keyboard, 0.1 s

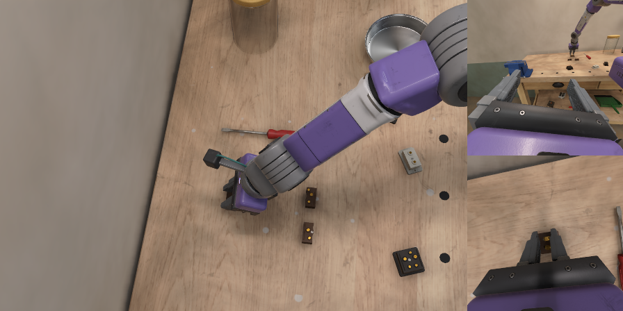R -78 938 297, -44 90 5, 12 0 99, 23. L 714 753 -28, -100 7 3, 5 28 96, 94. Camera 970, -7 92 38, 100 8 0

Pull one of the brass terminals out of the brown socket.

R> f2
